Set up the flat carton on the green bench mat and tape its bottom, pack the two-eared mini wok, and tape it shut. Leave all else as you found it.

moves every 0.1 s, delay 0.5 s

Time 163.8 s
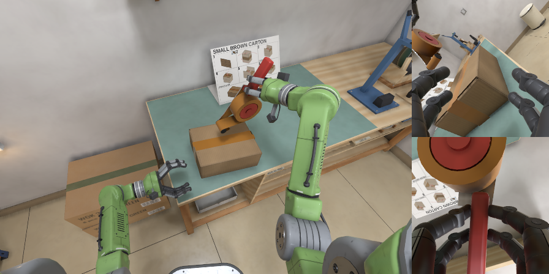C552 R544605390461540583409468473015t519485646i518515644m482514644r482483647e554624275 L481672339593507535515581443081t519549647i518452647m482453647r482548647e447641250 E496552

hold
R500499499
R499499498
R499499498
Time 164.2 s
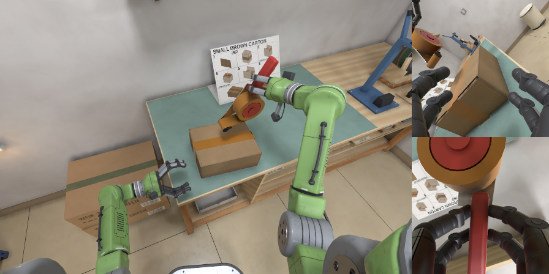C552 R545605390461540583410466474015t518485646i518515644m482514644r482483647e556624276 L481672339594507535515581443081t519549647i518452647m482453647r482548647e448641250 E496552

hold
hold
R524504504499500505500 L497495503497498501500t500494500i500506500m500505500r500494500
R548509510497500510500 L495490507494496503500t500488500i500511500m500510500r500489500
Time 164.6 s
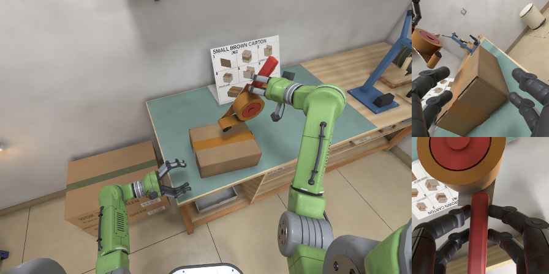C552 R545605390461540583410466474015t518485646i518515644m482514644r482483647e555624276 L481672339594507535515581443081t519549647i518452647m482453647r482548647e447641250 E496552

R563512513496501512500 L494488510493496504500t500488500i500512500m500511500r500488500
R563511513497501512500 L495488510493496504500t500492499i500513499m500513499r500487499
R562513512497502511500 L494488510493495503500t500499500i500501500m500501500r500499500
R559512512497502511500 L494488510493495503500t500495499i500507499m500508499r500493499
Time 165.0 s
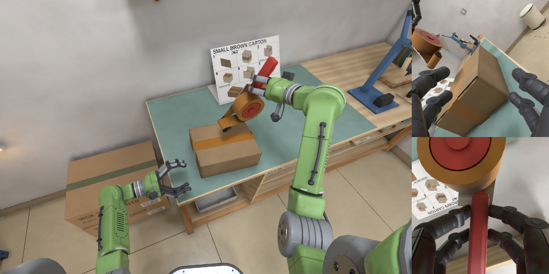C552 R545605390461539583410466474015t518485646i518515644m482514644r482483647e555624276 L481672340593507535515580443080t519548647i518452647m482453647r482548647e448641250 E496552

R555511511497503512500 L493488509493495503500t500499500i500498500m500499500r500502500
R551510509496504513500 L493488509493496503500m500499500r500501500
R543511507495508514500 L494489508494496503500t500502500
R533510504493511515500 L495489508495496503500
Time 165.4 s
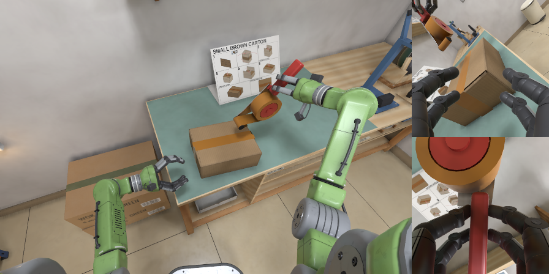C552 R570611396455537581417450476015t518485646i518515644m482514644r482484647e565621282 L478668344591516539515575435054t519536646i518466646m482466647r482534646e447639249 E496552

R521510501491515517500 L495491507495496503500
R512509498490518518500 L494491507495497502500
R502509496489521519500 L494492505495497502500
R497508495488523521500 L495492505496497502500
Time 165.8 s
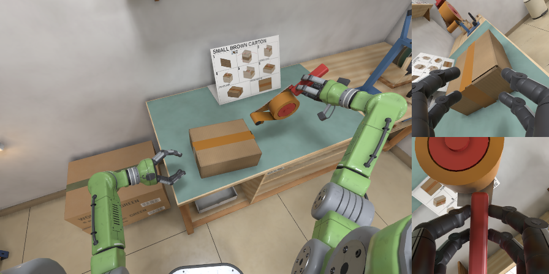C552 R592616401452533581426435482015t518485646i518515644m482514644r482484646e577616289 L475663348587524543516569429053t519534646i518465646m482466647r482535646e447638249 E496552

R495507495488524521500 L496493505496497502500
R495507494488524521500 L496492506496497502500
R496508494488524522500i501456468m501459473r501547465 L495493506495497502500
R496508495488524522500 L495492506496497502500
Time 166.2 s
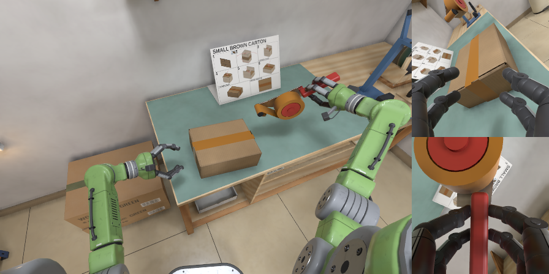C552 R601621402463533587442418506015t518484646i518515644m482515645r482484646e579616288 L473660352584531545517564425055t519536646i518465646m482465647r482535646e447636251 E496552

R496508495488524522500 L496492505496497502500
R495507495488523522500i501456468m501458473r501546466 L496493505496497502500
R495507495488523522500 L496492506496497502500
R496507495488524522500 L496492506496497502500
